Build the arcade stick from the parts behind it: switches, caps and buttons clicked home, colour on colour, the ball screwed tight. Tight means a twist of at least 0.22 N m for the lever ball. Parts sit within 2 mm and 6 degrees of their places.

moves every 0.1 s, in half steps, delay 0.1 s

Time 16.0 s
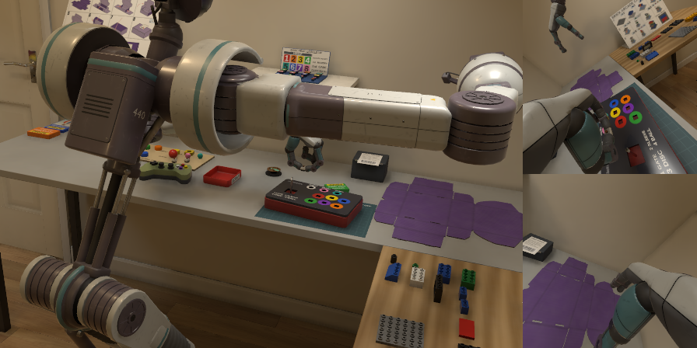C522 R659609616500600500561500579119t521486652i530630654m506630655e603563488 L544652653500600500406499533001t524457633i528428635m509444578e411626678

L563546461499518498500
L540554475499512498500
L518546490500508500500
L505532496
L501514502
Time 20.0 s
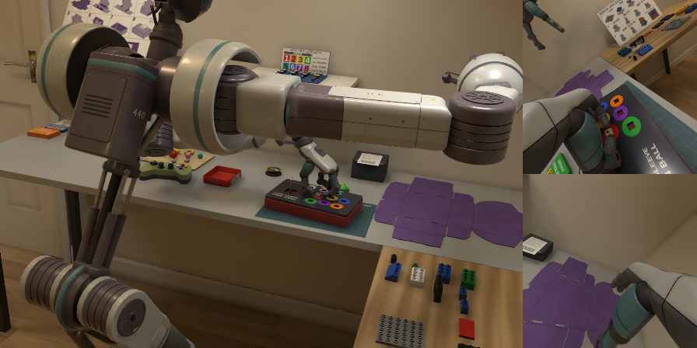C522 R659609616500600500561500579119t521486652i530630654m506630655e603563488 L554670646500600500408500540011t526465633i527421634m509445582e422634671

L494478502t500492497i501508497m500500497
L485472505t501492497i502508497m500500496
L478480509t499503502i499496502m500500503
L478490509m500500506
L485500507
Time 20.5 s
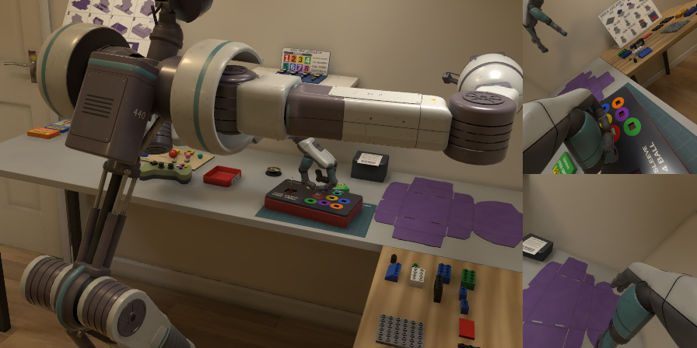C522 R659609616500600500561500579119t521486652i530630654m506630655e603563488 L551666646500600500408500540000t525457630i527427633m509446588e420632672

Lt500502501
L500500500
hold
hold
hold
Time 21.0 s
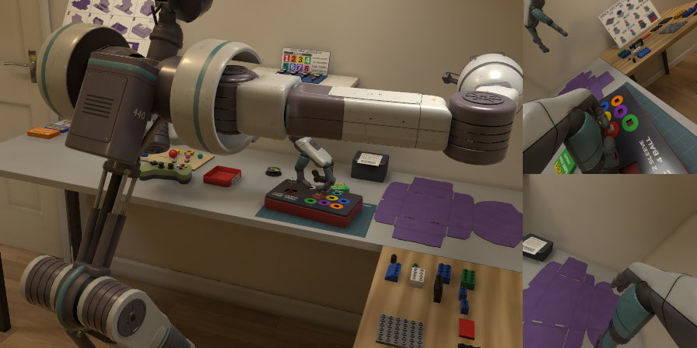C522 R659609616500600500561500579119t521486652i530630654m506630655e603563488 L550665647500600500408500540009t524463633i526421635m509446593e418632673

L500506500
L500516500e496500499
L500526500
L501532502
L498536501
L497536503i499498503
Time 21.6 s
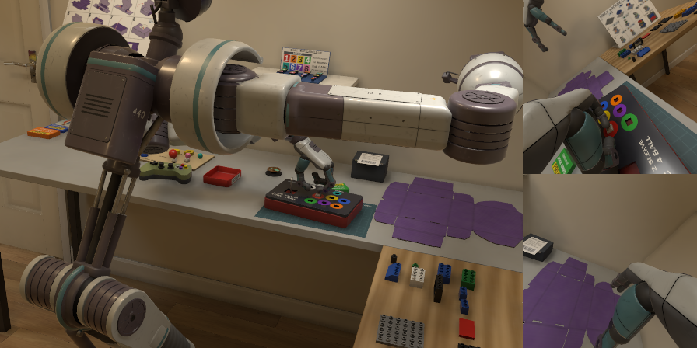C522 R659609615500600500561500579119t521486652i530630654m506630655e603563488 L550668647501600500408501540008t524463633i527423633m509446593e418633672

L494534502
hold
Li499497506
hold
Li498496507
L492526502i498495508
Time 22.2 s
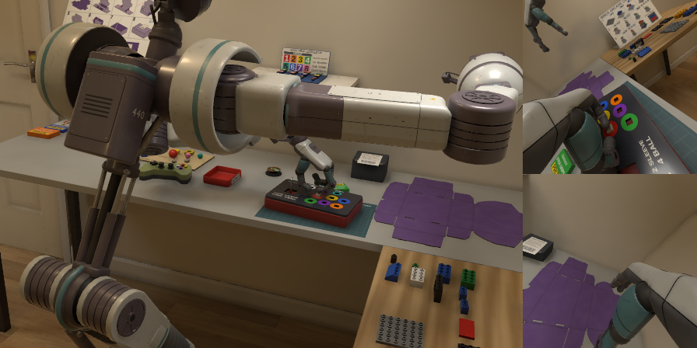C522 R658609615500600500561500579119t521486652i530630654m506630655e603563488 L550668647502600499408502540008t524463633i527423631m509446593e418633672

L492514502
L490492503503500503500i498494509
L489464505507498502500i498493508
L476440518
L454428533i500500499
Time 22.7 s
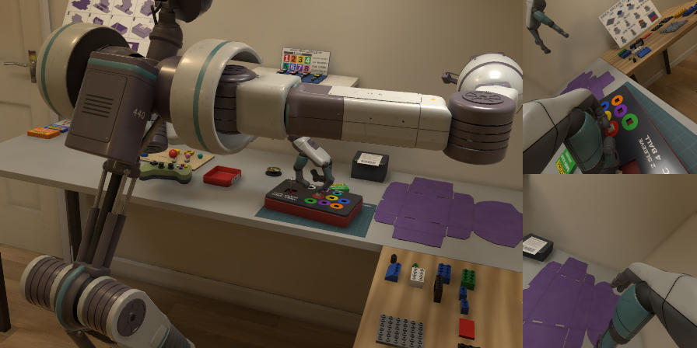C522 R659609616500600500561500579119t521486652i530630654m506630655e603563488 L549663648502600502408501539011t524463633i525417641m509446593e417632673

L426444551i501504495
L410468562i501504495
L406486567i501503497e403480520
L404498568e400482515
L404500570500498500500e400482508
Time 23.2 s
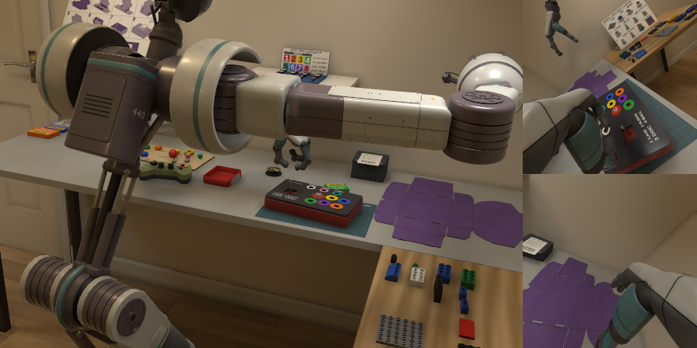C522 R659609616500600500561500579119t521486652i530630654m506630655e603563488 L529653662502600503408501539009t524463633i526420636m509446593e401626679

L404502568
L404500568
L404502568
L404500570499498503500
L404502568
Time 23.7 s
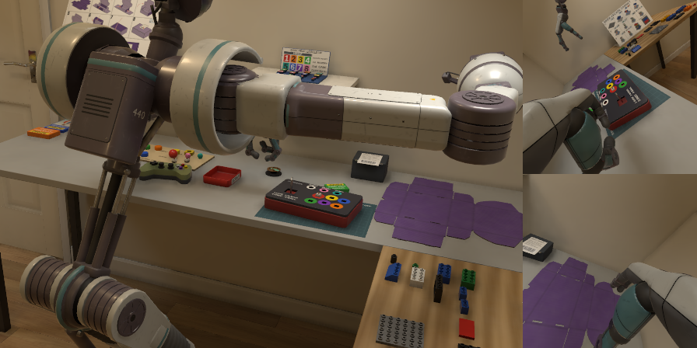C522 R659609616500600500561500579119t521486652i530630654m506630655e603563488 L506653679502600503408501538009t524463633i526421636m509446593e376622680

L404500568
L404502568e419472488
L404500568e422470487
L406502567500498500500e428470483
L406500567
